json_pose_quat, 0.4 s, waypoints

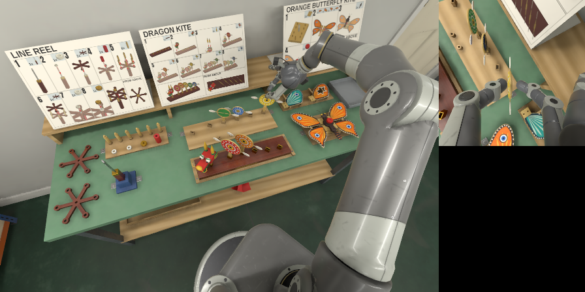R 642 446 154, -13 47 -87, 91 40 8, 17, tips 0 -21 176, 30 123 158, 0 19 178, -30 125 157. Base. Head 40 59. Camera -8 200 782, 39 33 -86, 64 -77 0
{"arm": {"position": [0.642, 0.446, 0.154], "rotation": [0.187, -0.519, -0.816, -0.170], "gripper": 0.017, "thumb": [0.000, -0.021, 0.176], "index": [0.030, 0.123, 0.158], "middle": [0.000, 0.019, 0.178], "ring": [-0.030, 0.125, 0.157]}, "base": [0.000, 0.000, 0.000], "head": [0.693, 1.033]}

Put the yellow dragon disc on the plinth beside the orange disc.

{"arm": {"position": [0.641, 0.447, 0.137], "rotation": [0.191, -0.519, -0.815, -0.171], "gripper": 0.008, "thumb": [0.000, -0.020, 0.176], "index": [0.030, 0.125, 0.157], "middle": [0.000, 0.017, 0.178], "ring": [-0.030, 0.125, 0.156]}}
